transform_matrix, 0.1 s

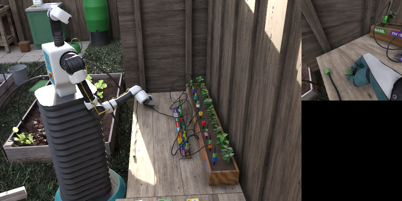R 497 -99 15, -5 64 -77, 100 7 0, 0, tips 15 37 124, 16 58 125, 7 44 67, -10 40 59, -21 40 53. Base. Camera -405 -1825 1066, 43 78 -47, 86 -51 -6
matrix: -0.055 0.997 -0.045 0.497 0.764 0.071 0.641 -0.099 0.643 0.000 -0.766 0.015; gripper: 0.000; thumb: 0.015 0.037 0.124; index: 0.016 0.058 0.125; middle: 0.007 0.044 0.067; ring: -0.010 0.040 0.059; little: -0.021 0.040 0.053
base: 0.000 0.000 0.000

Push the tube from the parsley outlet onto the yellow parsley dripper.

matrix: -0.055 0.997 -0.045 0.498 0.764 0.071 0.641 -0.100 0.643 0.001 -0.766 0.031; thumb: 0.018 0.062 0.113; index: 0.021 0.033 0.113; middle: 0.007 0.044 0.064; ring: -0.010 0.041 0.057; little: -0.021 0.041 0.051
